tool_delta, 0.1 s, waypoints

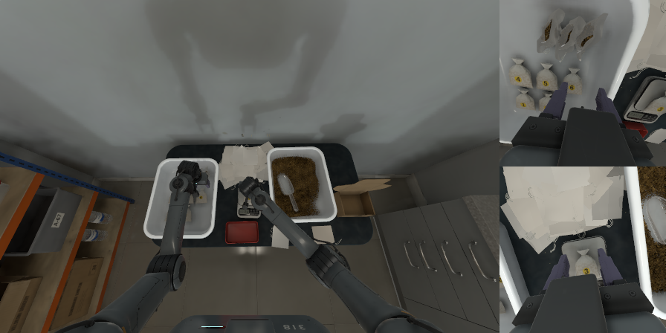R -1 849 263, 1 95 31, 100 0 -2, 56. L -253 846 270, 0 100 0, 100 0 0, 56. Base. Head 0 66. Camera 962, 0 91 41, 100 0 0

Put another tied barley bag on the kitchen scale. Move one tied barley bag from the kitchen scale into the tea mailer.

R497498509500500500500 L500474524500500499500 B500500500 E501500
